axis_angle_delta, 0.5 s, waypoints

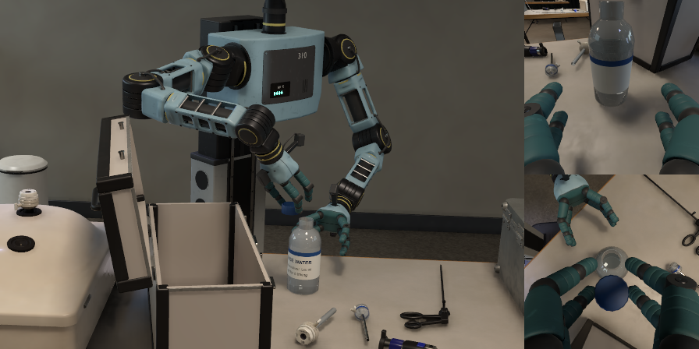R 451 -313 227, 5 56 -83, 100 -8 0, 28, tips 19 -22 131, 19 22 131, -19 25 132, -19 -26 132. L 412 -179 84, 37 -89 -27, -92 -39 0, 105, tips 19 61 131, 19 -61 132, -19 -61 132, -19 61 132. Camera 1713 -1667 824, -68 67 -28, 69 72 4

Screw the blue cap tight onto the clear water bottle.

right position: -0.1 -0.2 0.0; rotation: -0.75 0.64 0.14 0.3; gripper: 2.8; thumb: 0.0 0.0 0.0; index: 0.0 0.0 0.1; middle: 0.0 -2.2 -0.7; ring: 0.0 2.2 -0.7
left position: 0.3 -0.9 0.1; rotation: 0.55 0.81 0.20 0.2; gripper: 9.8; thumb: 0.0 -0.4 -0.1; index: 0.0 0.4 -0.1; middle: 0.0 0.4 -0.1; ring: 0.0 -0.4 -0.1
